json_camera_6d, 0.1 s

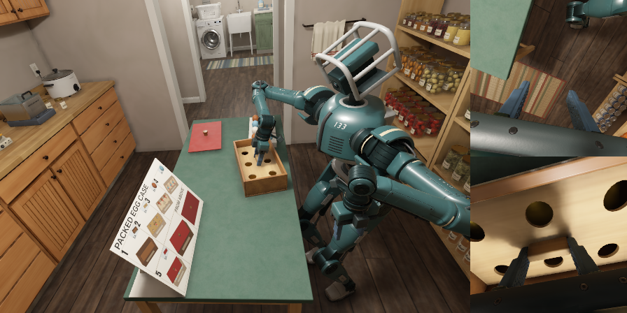R 111 14 1270, -14 82 55, 14 57 -81, 59. L 335 226 759, 10 80 59, 99 -16 5, 60. Base. Camera 839, -10 -81 -58
{"right": {"position": [0.111, 0.014, 1.270], "rotation": [0.980, 0.035, 0.198, 0.144, 0.567, -0.811], "gripper": 0.059}, "left": {"position": [0.335, 0.226, 0.759], "rotation": [-0.137, -0.572, 0.809, 0.985, -0.165, 0.050], "gripper": 0.060}, "base": [0.000, 0.000, 0.000]}

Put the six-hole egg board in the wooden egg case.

{"right": {"position": [0.112, 0.026, 1.278], "rotation": [0.980, 0.035, 0.198, 0.144, 0.566, -0.812], "gripper": 0.049}, "left": {"position": [0.335, 0.226, 0.759], "rotation": [-0.137, -0.572, 0.809, 0.985, -0.165, 0.050], "gripper": 0.060}, "base": [0.000, 0.000, 0.000]}
